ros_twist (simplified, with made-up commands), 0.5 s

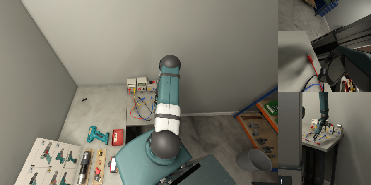R 310 -179 48, 9 32 -94, -98 21 -2, 9, tips 17 30 106, 18 64 108, 6 43 74. Base. Camera 6 138 950, 53 -28 -80, -47 -88 0

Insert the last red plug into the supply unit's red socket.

twist: {linear: {x: -0.028, y: -0.002, z: -0.024}, angular: {x: 0.03, y: 0.08, z: -0.10}}
gripper: {position: 0.010}
thumb: {thumb_x: 0.000, thumb_y: 0.000, thumb_z: 0.000}
index: {index_x: 0.000, index_y: 0.000, index_z: 0.000}
middle: {middle_x: 0.000, middle_y: 0.000, middle_z: 0.000}
cmd_vel: {linear: {x: 0.000, y: 0.000}, angular: {z: 0.000}}
